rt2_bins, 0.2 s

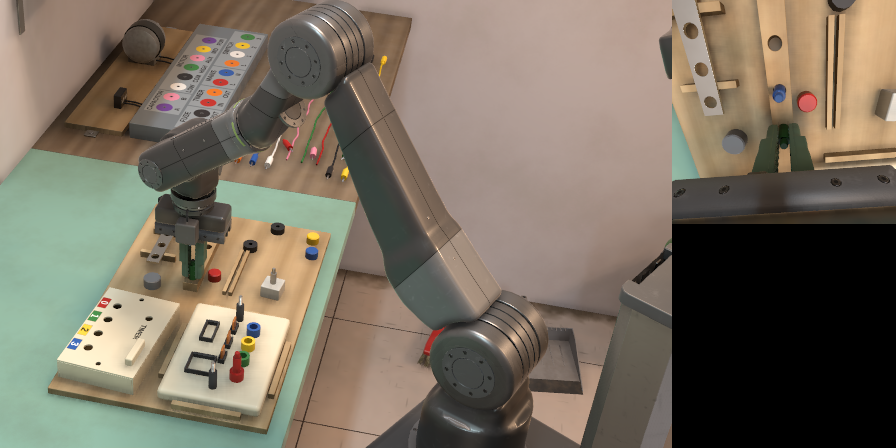R 602 0 47, -1 0 -100, -86 -50 1, 10. Base. Camera -423 990 1107, 50 -66 -56, -76 -64 8

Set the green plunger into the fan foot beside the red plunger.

0 125 130 150 128 128 128 254 128 128 128
